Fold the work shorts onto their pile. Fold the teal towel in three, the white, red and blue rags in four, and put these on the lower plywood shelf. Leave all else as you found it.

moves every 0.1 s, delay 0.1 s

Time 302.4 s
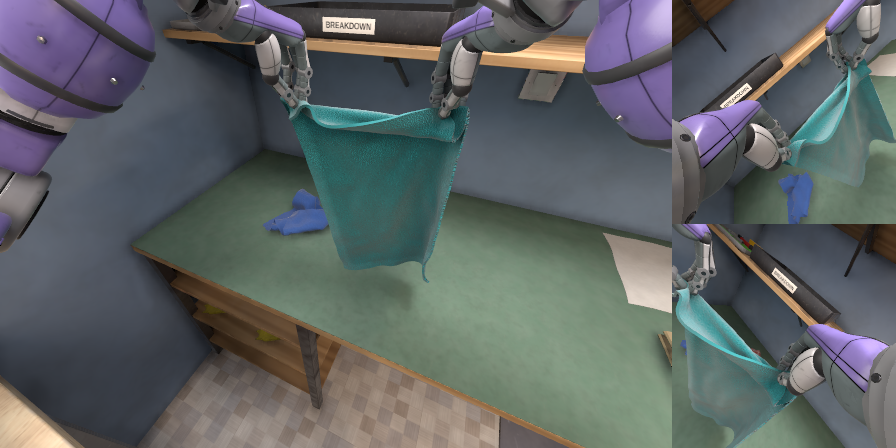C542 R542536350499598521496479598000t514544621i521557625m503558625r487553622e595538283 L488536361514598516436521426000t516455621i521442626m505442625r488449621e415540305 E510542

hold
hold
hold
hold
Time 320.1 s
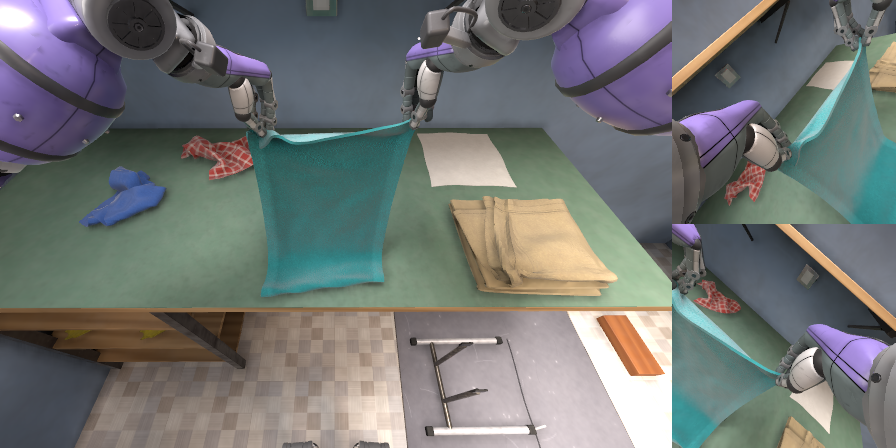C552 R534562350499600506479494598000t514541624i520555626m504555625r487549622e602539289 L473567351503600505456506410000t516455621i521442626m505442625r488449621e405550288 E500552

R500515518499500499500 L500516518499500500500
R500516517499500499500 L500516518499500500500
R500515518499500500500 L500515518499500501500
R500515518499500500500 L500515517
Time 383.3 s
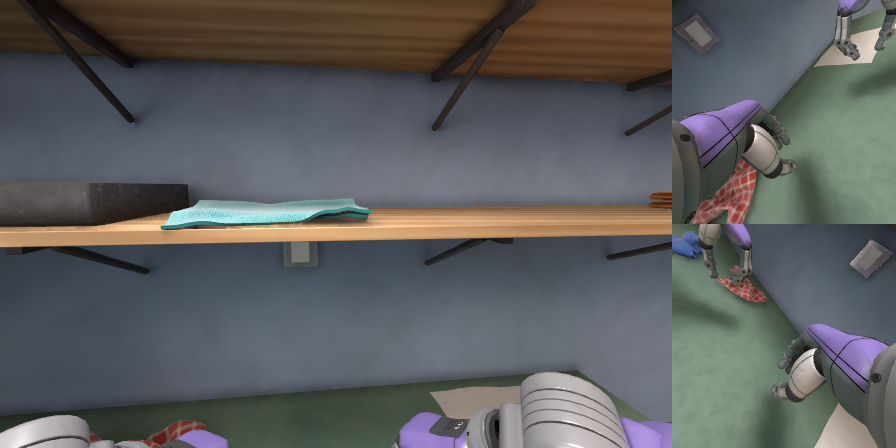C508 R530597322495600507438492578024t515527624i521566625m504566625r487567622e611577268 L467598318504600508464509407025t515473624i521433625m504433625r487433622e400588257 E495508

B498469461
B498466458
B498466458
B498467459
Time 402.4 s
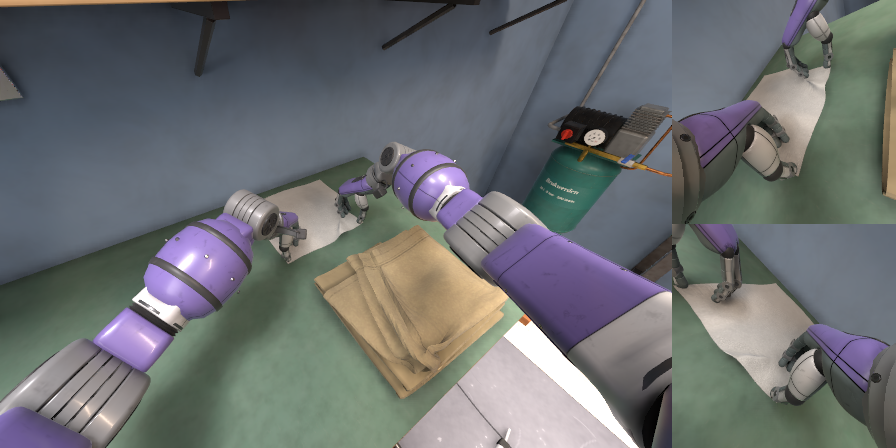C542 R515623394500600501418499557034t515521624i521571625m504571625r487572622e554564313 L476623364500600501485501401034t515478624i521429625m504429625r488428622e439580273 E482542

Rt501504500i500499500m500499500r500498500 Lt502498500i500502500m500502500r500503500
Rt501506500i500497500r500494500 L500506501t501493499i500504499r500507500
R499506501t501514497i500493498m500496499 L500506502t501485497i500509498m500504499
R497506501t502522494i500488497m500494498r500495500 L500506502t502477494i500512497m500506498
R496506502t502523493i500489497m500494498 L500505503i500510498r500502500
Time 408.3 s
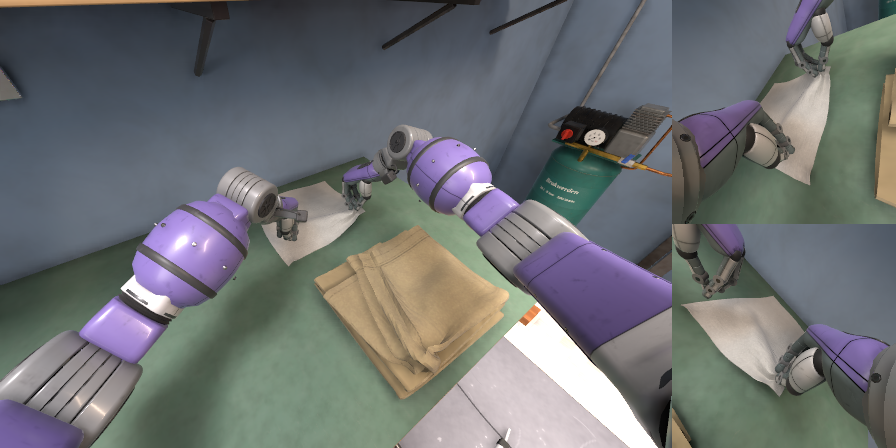C542 R518611391499600501418499557000t517543622i523558626m503554625r487551622e566566310 L478611362500600501485501401000t513452621i523452625m503450626r488449621e437577273 E482542

R501498499
Lt499503500
Li501497501
hold
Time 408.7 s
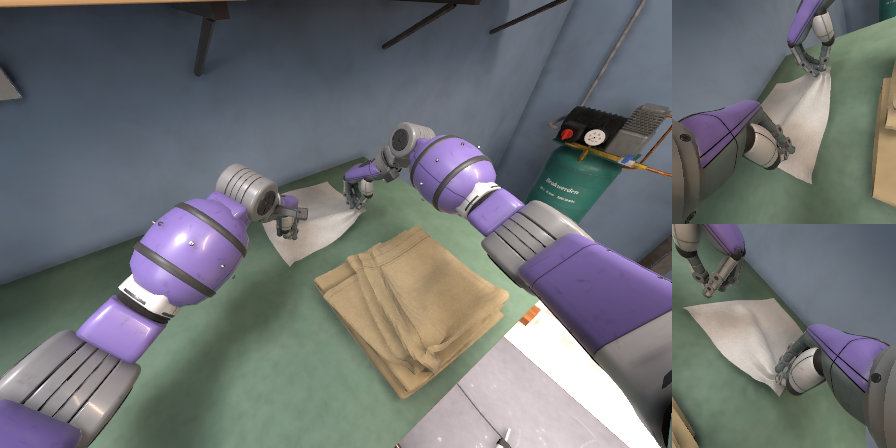C542 R518610390499600501418499557000t517543622i523558626m503554625r487551622e567566310 L478610362500600501485501401000t513453620i524452625m502450625r488449621e437577273 E482542

Lt498503501m500498501r500499500
L500501501t498507501i501495501m500496501r499497501
L501502502t498512502i502491502m500492501r500495500
L501502502t498513501i501490502m499490501r500492500
L501502502t500508501i500492501m500494500r500494500
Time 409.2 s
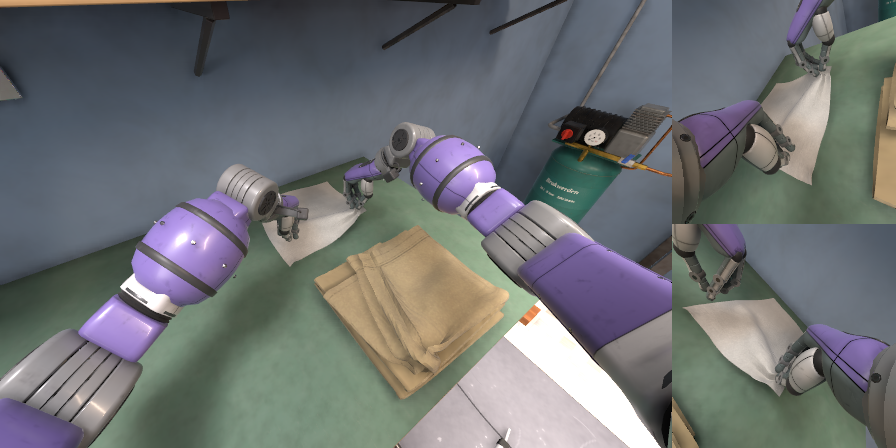C542 R518610390499600501418499557000t517543622i523558626m503554625r487551622e567566310 L478610362500600501485501401005t511464622i525446627m502442627r488444621e438577274 E482542

L500503503t501507501i499491500m501494500r500493500
L500504503499500500500t502504501i499492499m501497499
L500505502t502506501i499491499m501495499r500493500
L501505501t502503501i499495499m501497499r500496500
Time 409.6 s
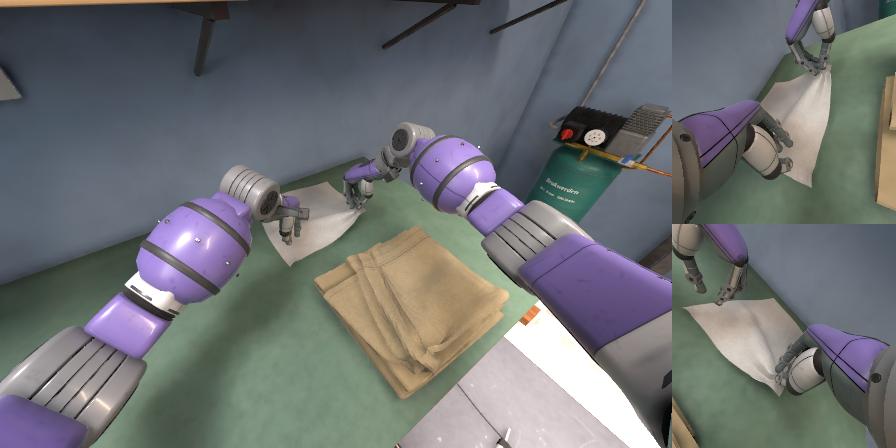C542 R518610390499600501418499557000t517543622i523558626m503554625r487551622e567566310 L478612363500600500485500401017t512470623i523438627m503437626r488438621e438576274 E482542

L501506501t501506501i499493500m501494500r500493500
L500506501t501504501i499496499
L500507500t501507500i499493499m500493500r500493500
L500507500t501504501i499496500m500496500r500497500
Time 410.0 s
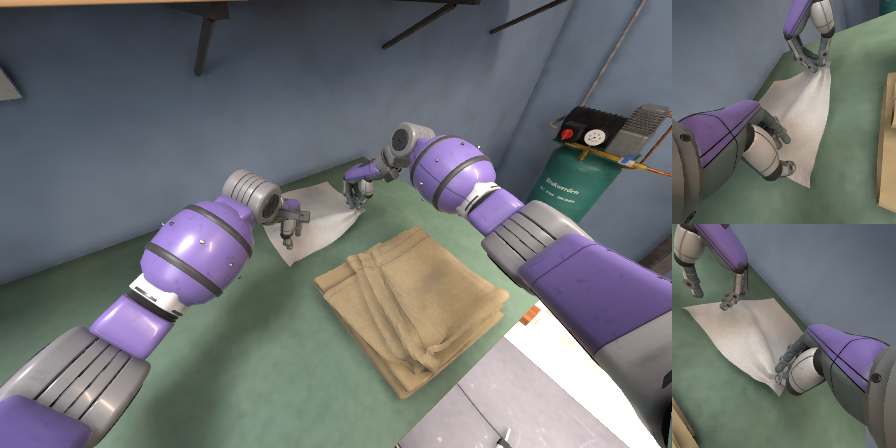C542 R518610390499600501418499557000t517543622i523558626m503554625r487551622e567566310 L478614364500600500485500401029t514475624i522431626m504431626r488431621e439577274 E482542

L500508500t501506501i499494500m500494500r500494500
L500508500m500497500r500496500
L500509500t501505500i500495500m500495500r500494500
L500510500
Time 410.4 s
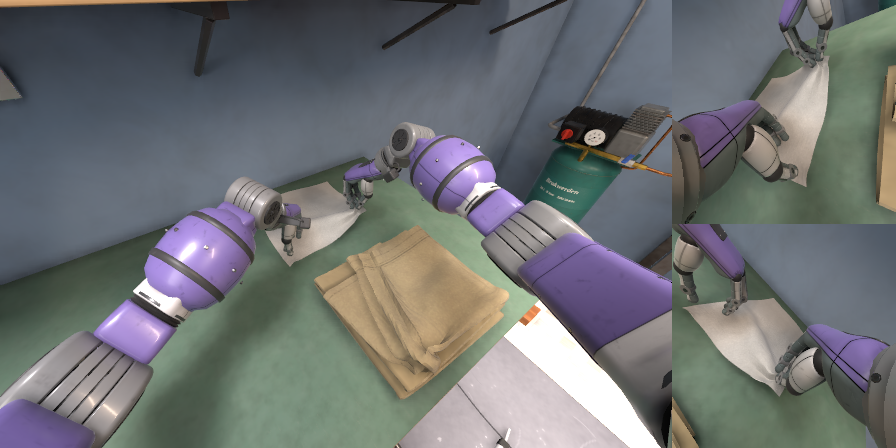C542 R518610390499600501418499557000t517543622i523558626m503554625r487551622e567566310 L478618364500600500485500401042t515481625i521425626m504425626r488424621e440578274 E482542

L500513500
L500511500
L500506500
hold
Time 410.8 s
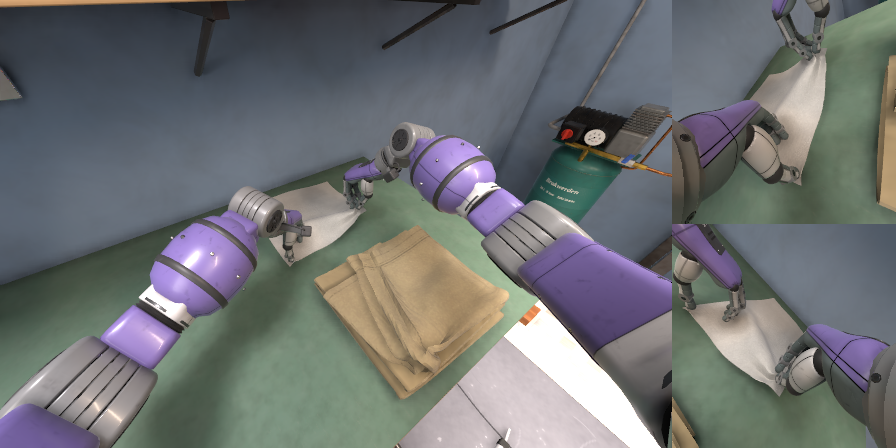C542 R518610390499600501418499557000t517543622i523558626m503554625r487551622e567566310 L478622364500600500485500401047t515484624i521422626m504422626r488421621e441579273 E482542

hold
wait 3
L500502500
L500504500
L500505500
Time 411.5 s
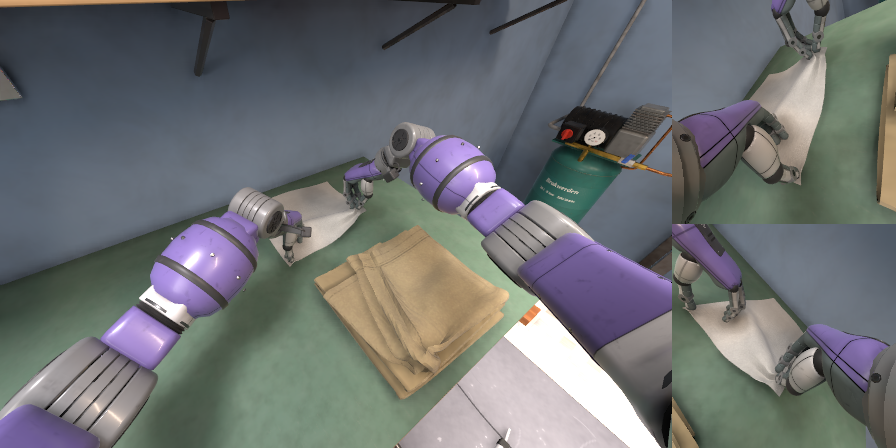C542 R518610390499600501418499557000t517543622i523558626m503554625r487551622e567566310 L478623364500600500485500401047t515484624i521422626m504422626r488421621e441580273 E482542

L500504500
L500505499m500499500
hold
Li500499500
L500505500i499499499
Lm501499500
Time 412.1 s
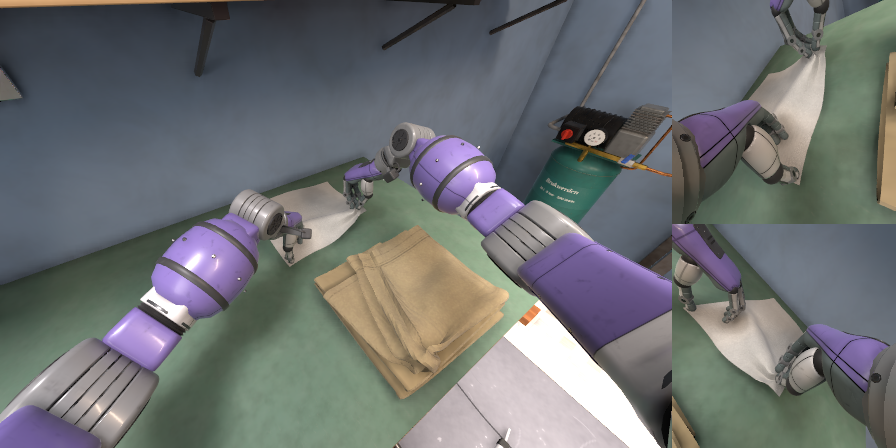C542 R518610390499600501418499557000t517543622i523558626m503554625r487551622e567566310 L478623364500600501485501401048t515485624i521422626m504422625r488421621e441580273 E482542

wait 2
Li501500501
hold
L500505500499500500500m500498500
hold
L500505499499500500500
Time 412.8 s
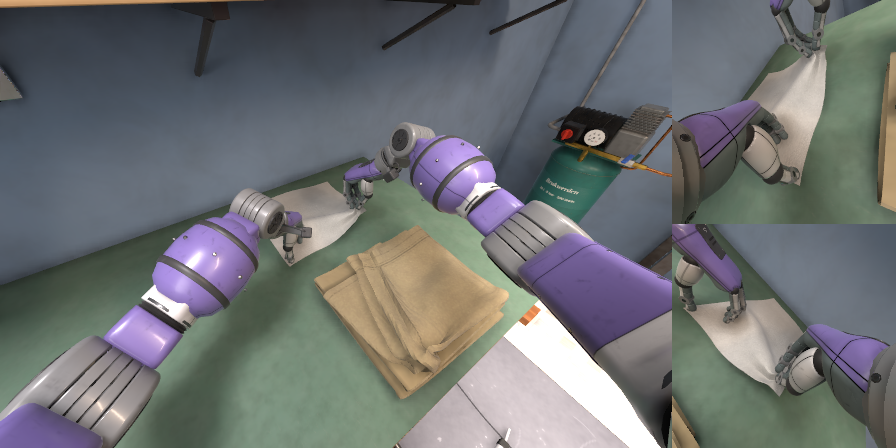C542 R518610390499600501418499557000t517543622i523558626m503554625r487551622e567566310 L478623364500600500485500401049t515485624i521422625m505421625r488421621e441579273 E482542

hold
Lm499500500
Lt500499500
hold
Lm500501500
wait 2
Lt500498500i500501500r500503500
Lt501488499i500507499m500503500r500506500
L500506498t502475495i500514498m500506499
L500505498t503464490i500521496m500510498
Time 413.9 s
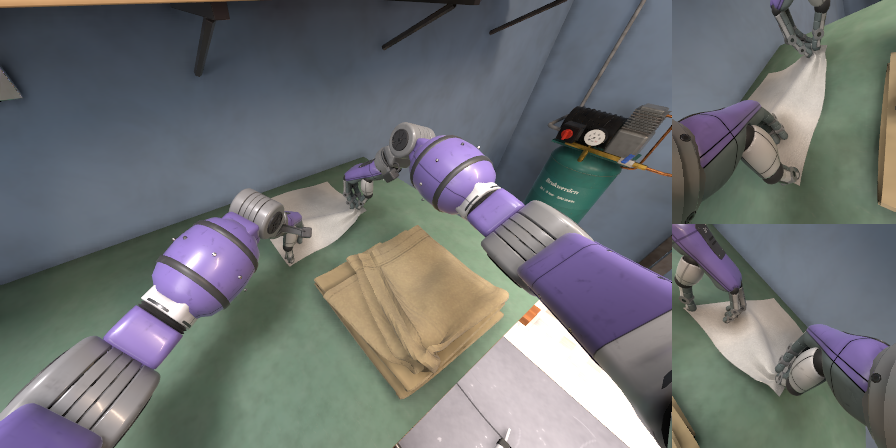C542 R518610390499600501418499557000t517543622i523558626m503554625r487551622e567566310 L478623364500600500485500401044t515482624i521424625m504423625r488425621e441580273 E482542

L500505498t503468489i500519495m501512497r500504500
L499504497t501485495i499514497m501510499r500507500
L499504497t499501502i500505500r500508500
Lt499507504i500503500m500502501r500507500
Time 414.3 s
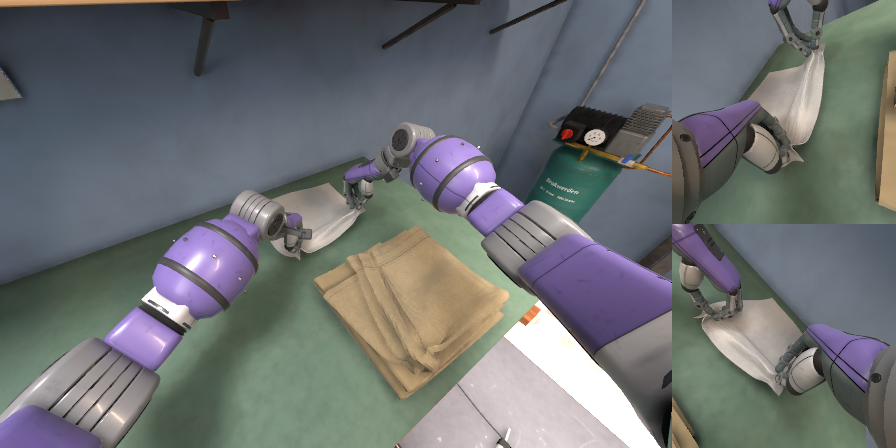C542 R518610390499600501418499557000t517543622i523558626m503554625r487551622e567566310 L478624363500600500485500401000t517452617i521439623m505435623r488432621e441580272 E482542

L499505498t499508504i500503500m499501501r500506500
Lt499508504i500501501r500505500
L499506498t499507503i500499501m500500501
Lt500506502i500499501r500502500
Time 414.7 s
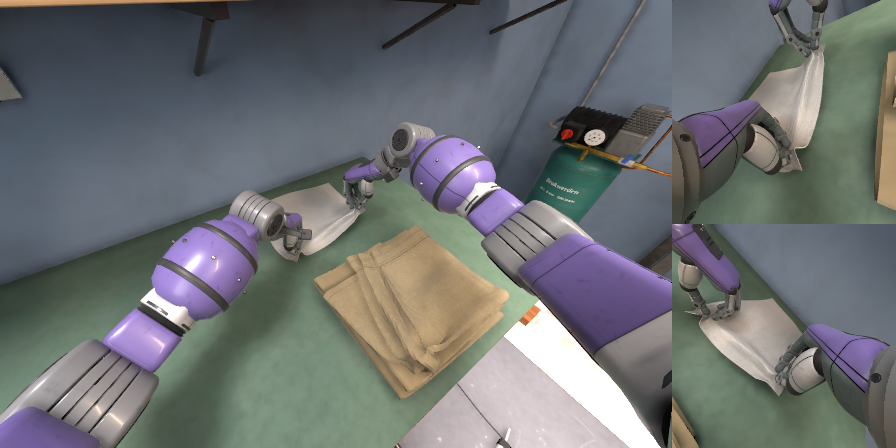C542 R518610390499600501418499557000t517543622i523558626m503554625r487551622e567566310 L478624364500600500485500401007t516461622i521440624m504437624r488439621e441580272 E482542

L499506497t500505501i500498501m500499501
Lt500508501i500496501m500498501r500496500
Lt500508502i500495501m500498501r500494500
L499506497t500508502i500494501m500498501r500494500
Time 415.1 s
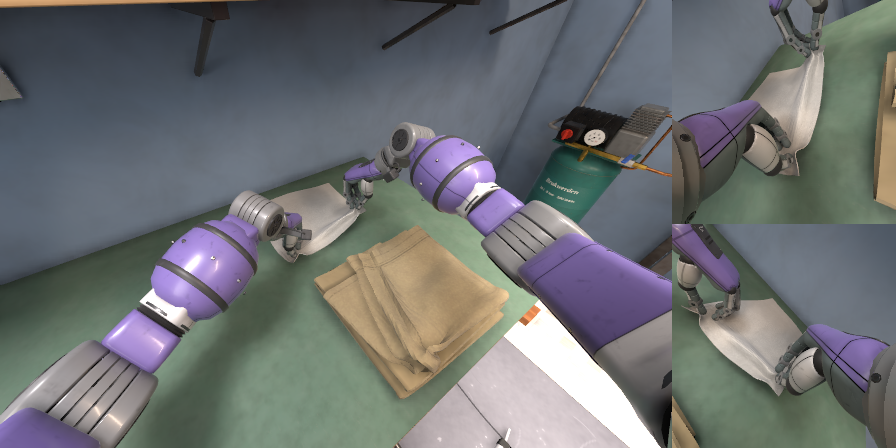C542 R518610390499600501418499557000t517543622i523558626m503554625r487551622e567566310 L478623363500600500485500401014t515466623i521439624m504436624r488438621e441580272 E482542

L499506497t500505502i500496501m500500501r500498500
L499506497t499506502i501497501
L499506497t500504501m500500501r500503500
L499506496t501491497i500505499m500503499r500505500
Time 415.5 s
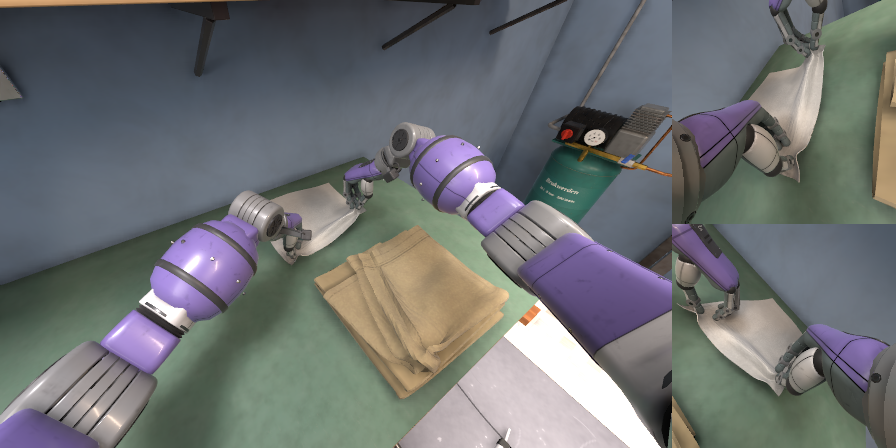C542 R518610390499600501418499557000t517543622i523558626m503554625r487551622e567566310 L478623363500600500485500401016t515467623i521437625m504435625r488435621e440580272 E482542

Lt502478492i499512496m500507498
Lt503471488i499517494m500509497
Lt503478489i499515494m500507497
L499505498t502485492i500512495m500506498r500502500
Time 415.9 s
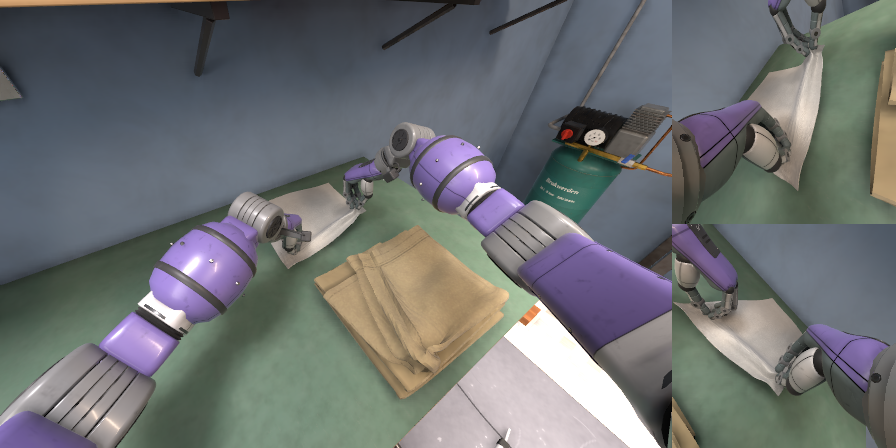C542 R518610390499600501418499557000t517543622i523558626m503554625r487551622e567566310 L478624362500600500485500401000t516450618i521443623m504442623r488439621e440581272 E482542

L499505497t499516507i500495503m500497503
Lt499516507i500498502m500498503
Lt500507504i500499501m500498502r500502500
L499506498t502486495i500507498m500504499r500503500
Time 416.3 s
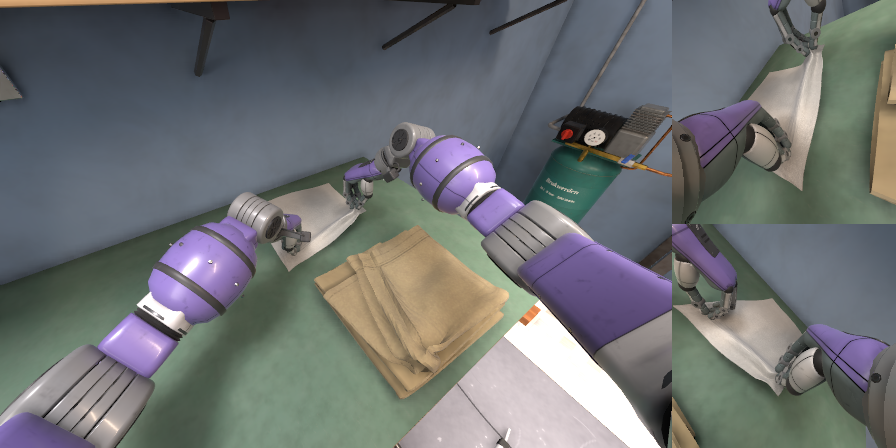C542 R518610390499600501418499557000t517543622i523558626m503554625r487551622e567566310 L478623362500600500485500401002t515459622i521442624m504442624r488441621e440581271 E482542

Lt500502501i500502501m500502501r500502500
L499506497t500504502i500498501m500499501r500502500
Lt501495498i499505498m500501499r500502500
Lt503478490i499512495m500505497r500502500
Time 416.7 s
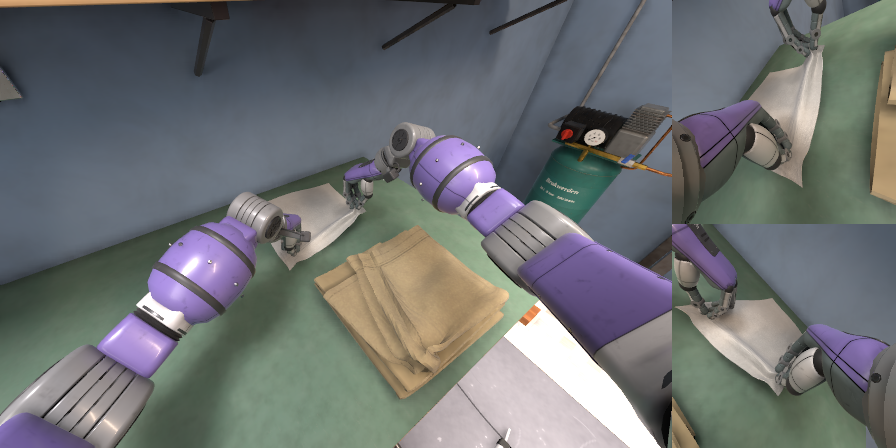C542 R518610390499600501418499557000t517543622i523558626m503555625r487551622e567566310 L478623362501600500485500401000t515458623i521442625m504444625r488444621e440581271 E482542

Lt504470484i499518492m500509496
Lt503478488
Rr500499500 Lt504481489
Li499517493r500501500
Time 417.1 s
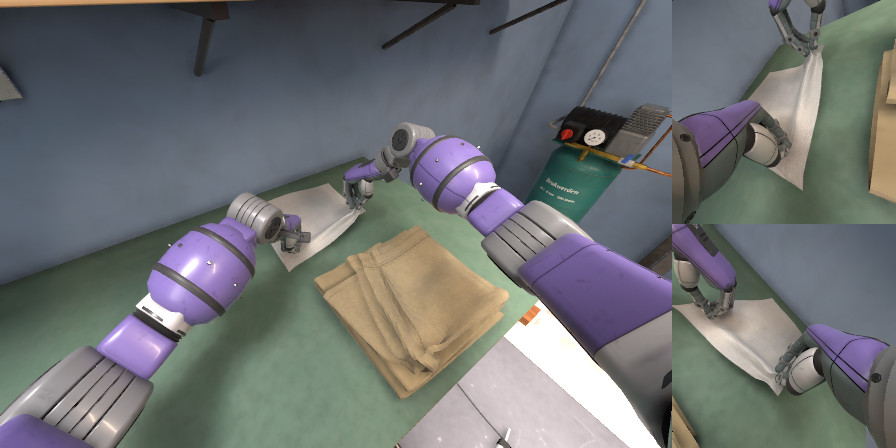C542 R518610390499600501418499557000t517543622i523558626m503554625r487551622e567566310 L478623362501600500485500401000t515447619i521442624m504447623r488446621e440581271 E482542

L500500500500500500500t500509505i500496501m500501502r500505500
Lt500508505
Lm501502502r500505500
Lt500502502m501504501r500504500
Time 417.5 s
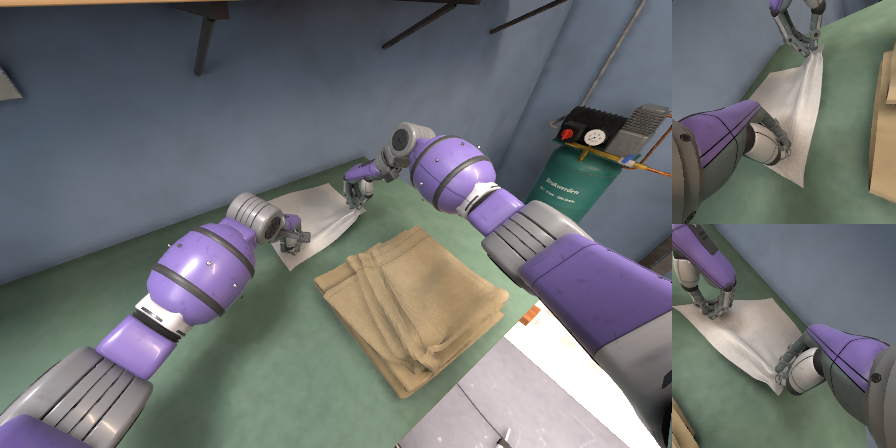C542 R518610390499600501418499557000t517543622i523558626m503554625r487550622e567566310 L478623362501600501485501401000t515454624i521439625m504448625r488450622e439581271 E482542

Rt503528486 Lt500499501m500505500
Lm500503499r500499500
Lt501487494i500508498m500504497r500497500
Rt503528485i497477490m501490495 L500500500t502473487i499517494m501509495r500499500
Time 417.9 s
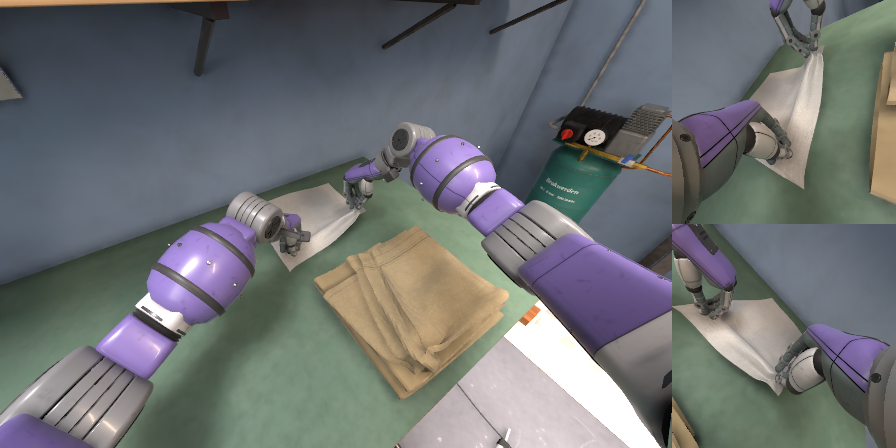C542 R518610390499600501418499557000t517544622i523558626m503555625r487550622e567566310 L478623362501600501485501401000t516452624i521440625m504450625r488451622e439581271 E482542

L500496500t503467482i499521492m501512494
L500491500t503471484i499520492
L500487500
Ri500476490 L500486500
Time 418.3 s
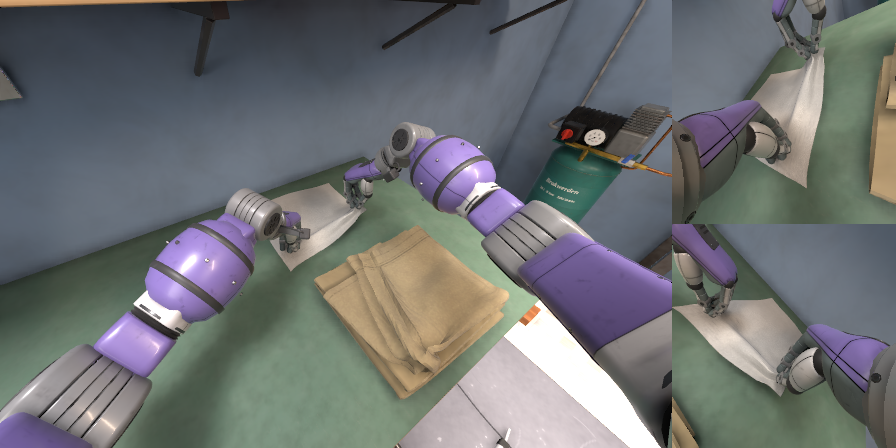C542 R518610390499600501418499557000t515543622i520559626m503554625r487550622e567566310 L478621362501600500485500401000t517447623i521440625m506454624r488452622e439581271 E482542

Rr500499500 L500485500
L500486500t501482489i499517494m498503497r500498500
L500486500t500485490i499515495m498502498
Ri500476489 L500487500t499493494i499510497m498500499r500498500
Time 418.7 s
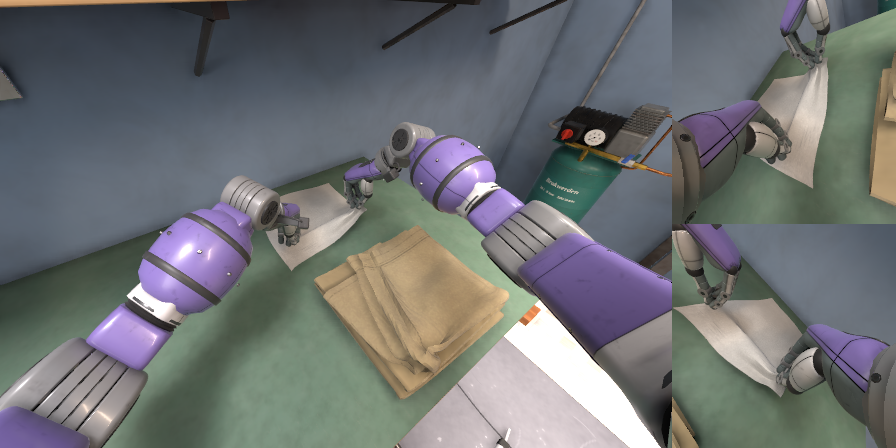C542 R518610390499600501418499557000t515543623i519558626m503554625r487549622e567566310 L478614362501600500485500401000t517447622i522440626m505454623r488450622e438579273 E482542

L500489500500500501500t500496496i499508497m499500500
L500492500t499504500i499502499m499497501
Lt499505501i499500500m500496502
Lt499504501m500496502
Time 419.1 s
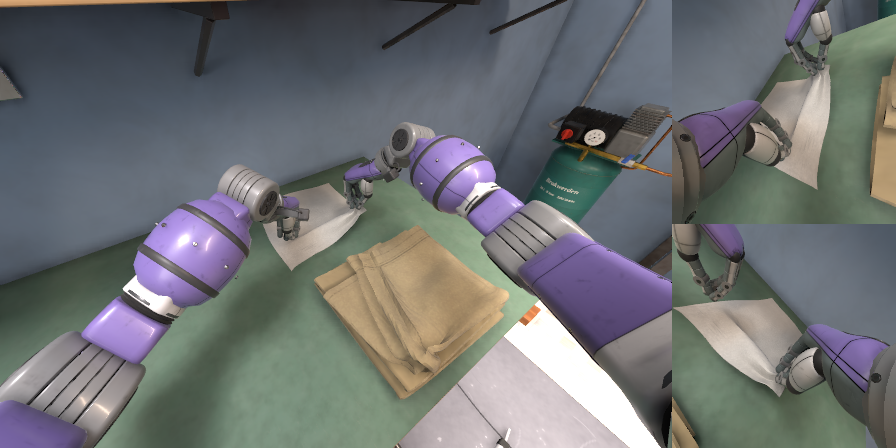C542 R518610390499600501418499557000t516543623i521558626m503554625r487549622e567566310 L478610362500600500485500401000t516451621i522441625m504454623r488449622e438577273 E482542

Lm500497502
Lt498503501i500501500
L500500501500498500500t498503501i500502500r500499500
L499500501500495500500t498507501m500495501r500497500
L498500502500493500500t498513502i500501500m500490501r500493500
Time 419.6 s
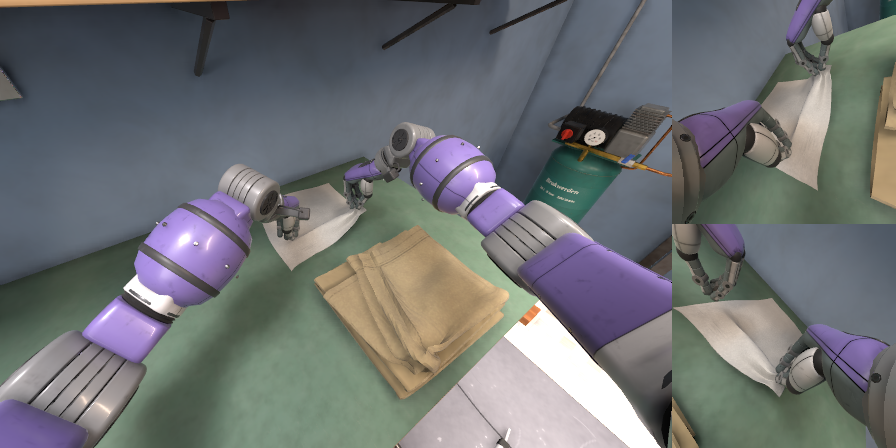C542 R518610390499600501418499557000t516543623i521558626m503554625r487549622e567566310 L478610362500600500488500401000t516453622i521441626m504452624r488448622e439577274 E482542

L498501502500493500500t498514502i500499500r500493500
L497501502500492500500t499511501i500498500m500491501r500493500
L497501501500491500500t500506501i500497500m500494501r500495500
L498501501500491500500t500506500i500495500m500493500r500494500
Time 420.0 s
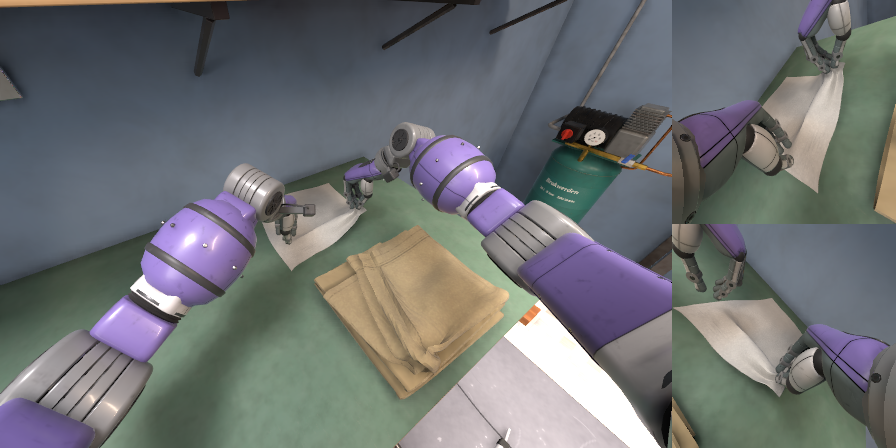C542 R518610390499600501418499557000t516543623i521558626m503554625r487549622e567566310 L477611363500600500499500400011t514467623i521440626m504442625r488441621e440578274 E482542

L498501502500490500500
L497501502500489500500t500505500i500495500m500495500r500495500
L497501502500489500500t501503501m500496501r500495500
L498502501500489500500t501505501i500495500m500495500r500494500
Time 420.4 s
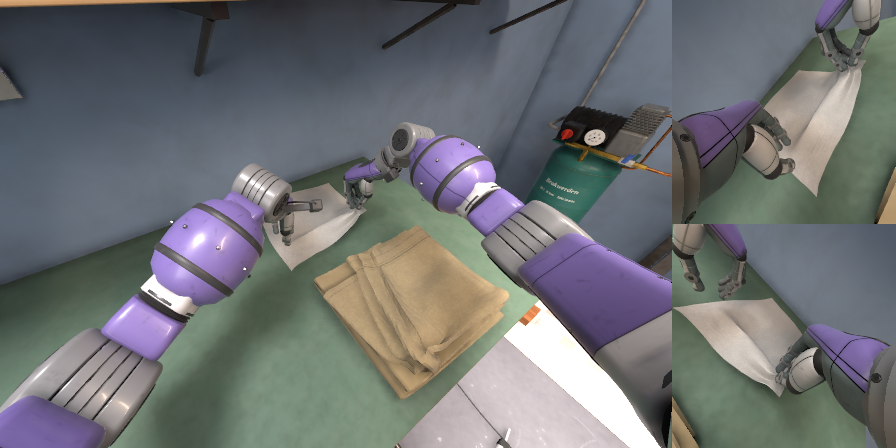C542 R518610390499600501418499557000t516543623i521558626m503554625r487549622e567566310 L476611363500600500516500401024t514473624i521434626m504434625r488434621e443578274 E482542

L498502501500488500500i500495500m500495500r500495500
L498502501500488500500t500504500m500496500r500496500
L498502502500489500500t500506500i500494500m500494500r500494500
L498503501500490500500t500504500i500497500m500496500r500497500e504497503
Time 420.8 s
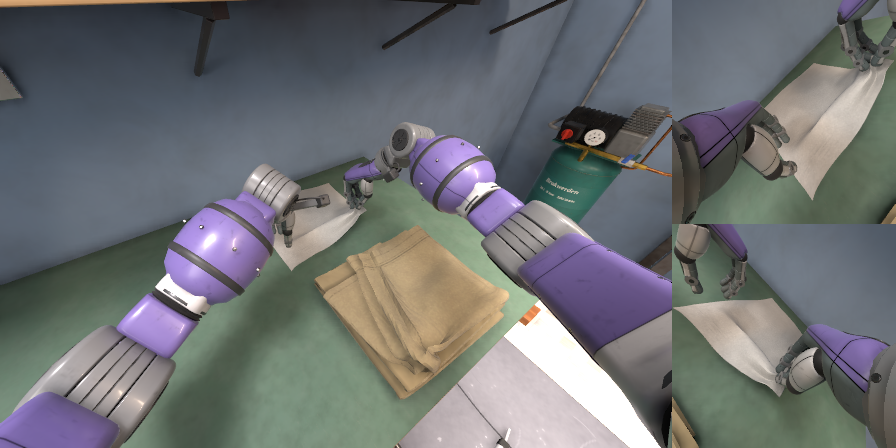C542 R518610390499600501418499557000t516543623i521558626m503554625r487549622e567566310 L475612364500600500531500405033t515477624i521429626m504429625r488428622e445578275 E482542

L498504501500491500500t500508500i500492500m500492500r500493500
L498505500500492501500t500503500i500497500m500497500r500497500e501496503
L499506500500493500500t500507500i500493500m500493500r500493500e501496503
R500500500 L499508500500494500500t500503500i500498500m500498500r500497500e500497502
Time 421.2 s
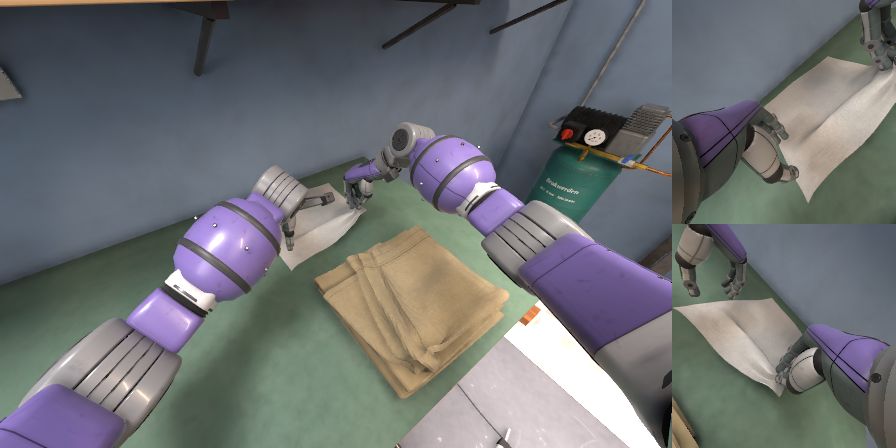C542 R518610390499600501418499557000t516543623i521558626m503554625r487549622e567566310 L474614364500600500544500410047t515484625i521422626m504422625r487422622e447576277 E482542

L500510501500495500500t500508500i500493500m500493500r500493500e502497502
L500514500500497500500e500498501
L500518500e498499500
L499518500r500498500e497500500
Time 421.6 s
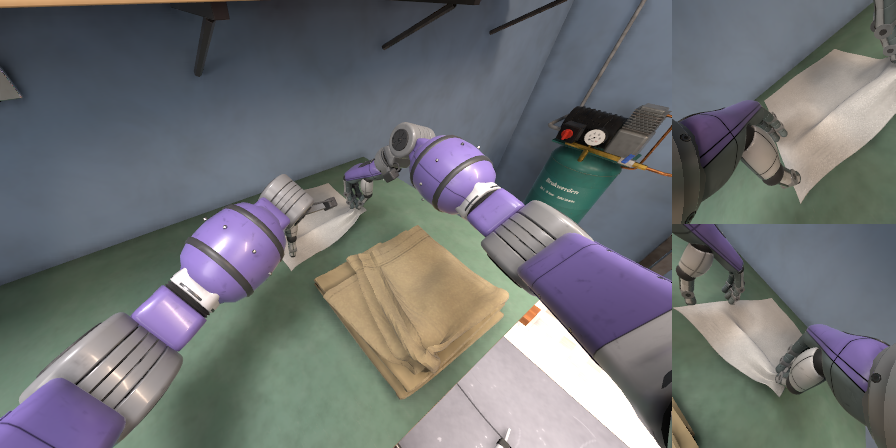C542 R518610390499600501418499557000t516543623i521558626m503554625r487549622e567566310 L474620364500600500548500412061t515491625i521415626m504415625r487415622e447575277 E482542

L500509500
hold
hold
hold
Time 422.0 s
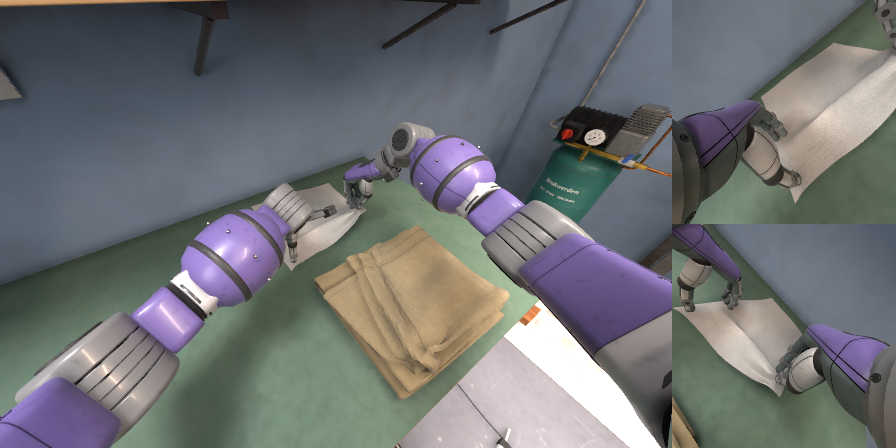C542 R518610390499600501418499557000t516543623i521558626m503554625r487549622e567566310 L474622364500600500548500412062t515492625i521415626m504415625r487414622e447575277 E482542

hold
L500502500
L500504500
L501505500
L501504500
L500505500
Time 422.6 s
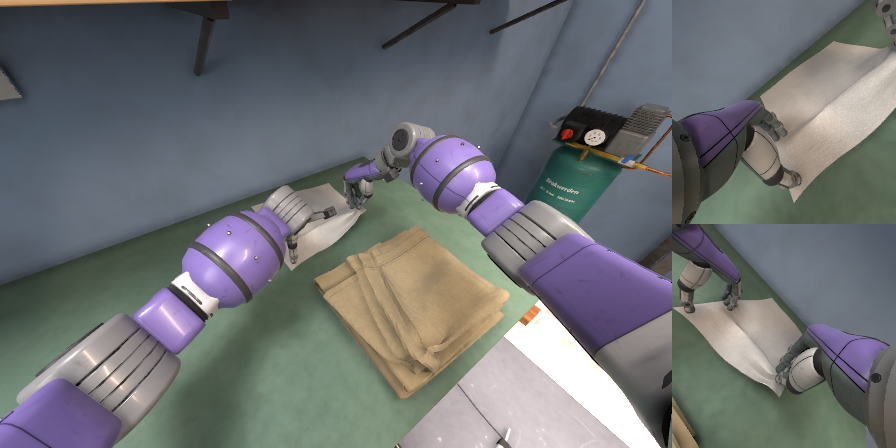C542 R518610390499600501418499557000t516543623i521558626m503554625r487549622e567566310 L474623364500600501548500412062t515492625i521415626m504415625r487414622e447576277 E482542

L500505500
Lt501499500
Lm501499501
hold
Lm501498501
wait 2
Lt501497500i500501500m501500500r500505500
Lt501491500i500504500m500502500r500506500
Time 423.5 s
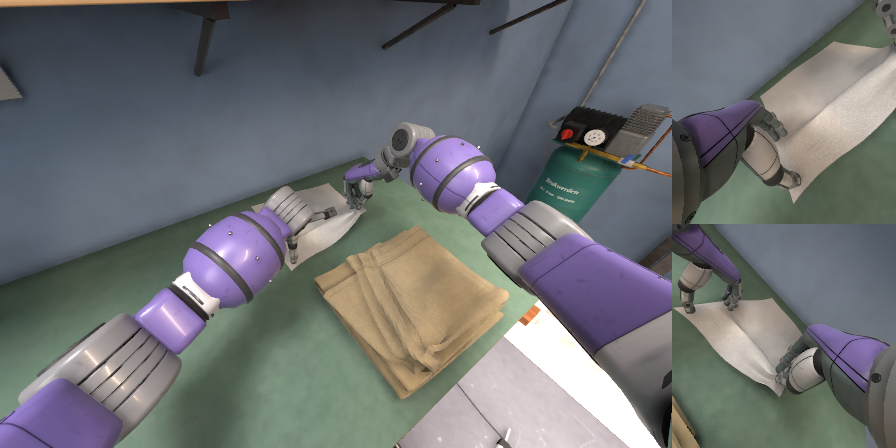C542 R518610390499600501418499557000t516543623i521558626m503554625r487549622e567566310 L474623365500600501548501412062t514492624i521415626m504415625r487415622e447576277 E482542

Lt501486500i499507500m500504500
Lt501484499i499508500m500505500r500503500
Lt502485498i500507499m500506499r500503500
Lt502488499i500507499m500506500r500505500
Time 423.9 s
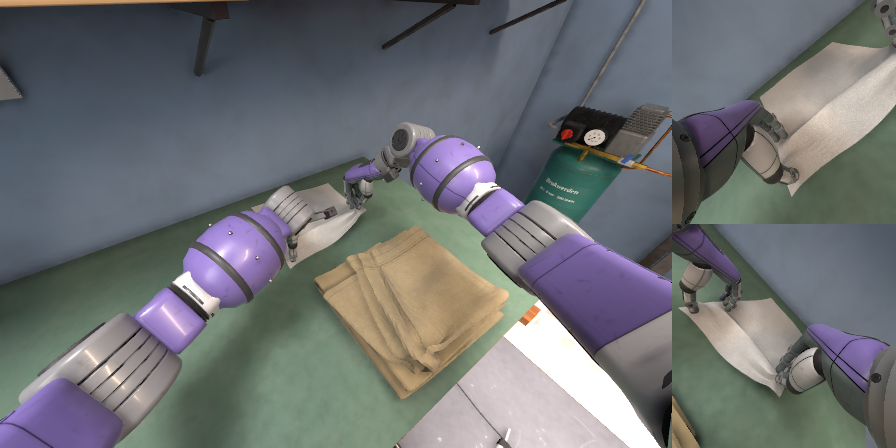C542 R518610390499600501418499557000t516543623i521558626m503554625r487549622e567566310 L474623365500600501548501412046t515481624i521421626m504419625r487421622e447576277 E482542

L499505500t501493499m500506500r500506500
L499504500t500498500r500506500
L499505500t500499500i500502500r500503500
L499505500t500503500i500499500m500502500r500499500
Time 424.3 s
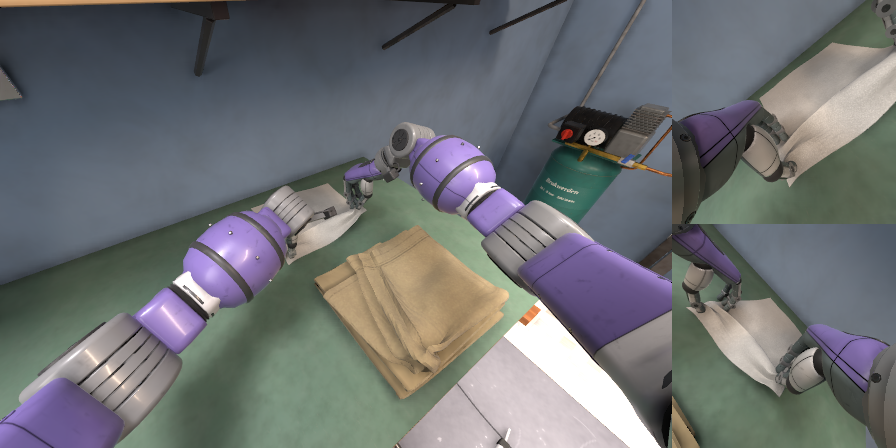C542 R518610390499600501418499557000t516543623i521558626m503554625r487549622e567566310 L474623365500600501548501412037t515477623i521426625m504423625r487427622e447576277 E482542

Lt500504501m500502501r500497500
L499505500t500505501r500497500
Lt500503501m500500501r500501500
Lt500496500i500502500r500504500
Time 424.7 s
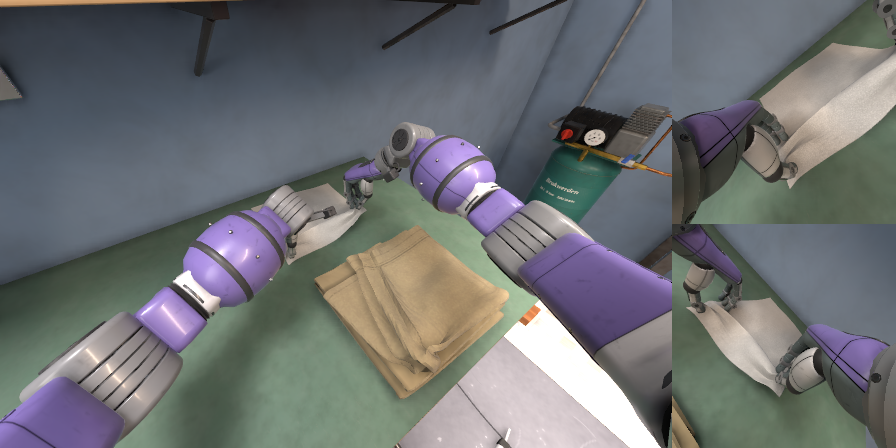C542 R518610390499600501418499557000t516543623i521558626m503554625r487549622e567566310 L474623365500600501548501412039t515479624i521425625m504424625r487425622e447575277 E482542

Lt500491499i500506500m500501500
Lt501487497i500508499m500503499
L499505500t501487497i500507499m501504499r500502500
Lt501491498i500506499m501505500r500503500
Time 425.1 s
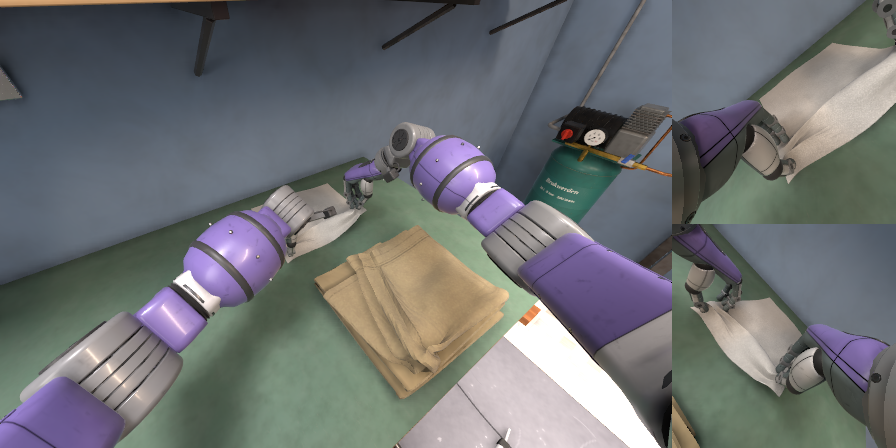C542 R518610390499600501418499557000t516543623i521558626m503554625r487549622e567566310 L474623365500600501548501412024t516467622i521431624m504425624r487429622e448575277 E482542

Lm500504500
L500505499t500497500i500505499m500504500r500503500
Lt500497500i500504500m500504500r500503500
L499505499m500504500
